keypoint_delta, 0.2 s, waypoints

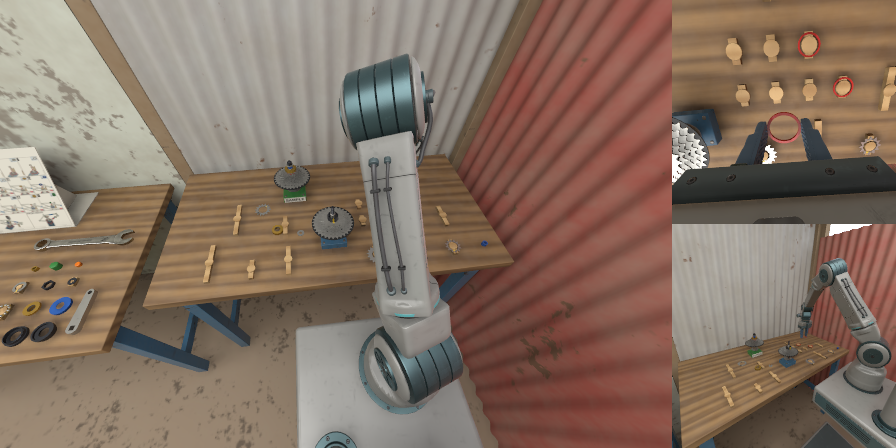R 183 580 569, 3 100 1, 99 -3 13, 41. Base. Head -7 52. Camera 730, 0 79 61, 100 0 0

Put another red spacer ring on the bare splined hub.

R421457470505498499483501496 B500500500
